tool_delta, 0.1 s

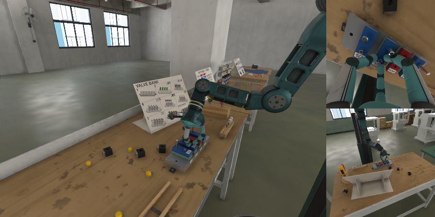R 124 415 624, -2 100 2, 57 -1 82, 19, tips 0 -18 152, 15 9 152, -16 9 152. Base. Camera 493, 0 38 93, 100 -1 0

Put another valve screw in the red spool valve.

R499510481500500505501t500500500i500500500m499500500 B500500500
